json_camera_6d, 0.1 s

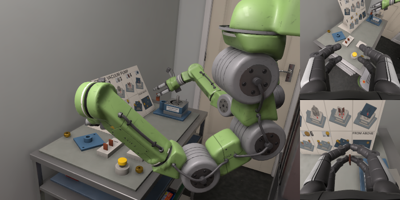R 42 -48 1420, -77 37 52, 43 -30 85, 0, tips 19 -6 146, 18 7 146, -18 8 146, -18 -10 146. L -136 55 788, -8 21 97, 100 -3 9, 43, tips 18 30 146, 18 -30 147, -18 -30 147, -18 30 147. Base. Camera 644, 5 -93 -36
{"right": {"position": [0.042, -0.048, 1.420], "rotation": [-0.474, -0.878, -0.067, 0.433, -0.299, 0.850], "gripper": 0.000, "thumb": [0.019, -0.006, 0.146], "index": [0.018, 0.007, 0.146], "middle": [-0.018, 0.008, 0.146], "ring": [-0.018, -0.010, 0.146]}, "left": {"position": [-0.136, 0.055, 0.788], "rotation": [-0.050, -0.976, 0.211, 0.995, -0.031, 0.093], "gripper": 0.043, "thumb": [0.018, 0.030, 0.146], "index": [0.018, -0.030, 0.147], "middle": [-0.018, -0.030, 0.147], "ring": [-0.018, 0.030, 0.147]}, "base": [0.000, 0.000, 0.000]}

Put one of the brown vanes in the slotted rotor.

{"right": {"position": [0.092, -0.062, 1.457], "rotation": [-0.474, -0.878, -0.065, 0.434, -0.298, 0.850], "gripper": 0.000, "thumb": [0.019, -0.004, 0.145], "index": [0.018, 0.004, 0.144], "middle": [-0.018, 0.003, 0.144], "ring": [-0.018, -0.005, 0.144]}, "left": {"position": [-0.136, 0.055, 0.788], "rotation": [-0.050, -0.976, 0.211, 0.995, -0.031, 0.094], "gripper": 0.044, "thumb": [0.018, 0.030, 0.146], "index": [0.018, -0.030, 0.147], "middle": [-0.018, -0.030, 0.147], "ring": [-0.018, 0.030, 0.147]}, "base": [0.000, 0.000, 0.000]}
